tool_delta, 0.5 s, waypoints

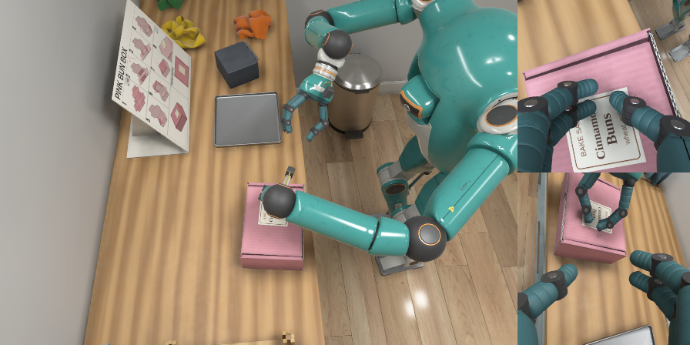R 56 919 718, -42 61 -67, -85 -53 5, 50, tips 0 -34 146, 12 33 146, -12 33 147. L 0 1024 574, 0 87 50, 91 21 -36, 11, tips 0 14 145, 12 -14 147, -12 -15 147. Base. Camera 1115, -5 84 54, 100 5 0

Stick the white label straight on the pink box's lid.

R500500501t500500500i500500500m500500500 L506496481499500501508t500506501i500495500m500497500
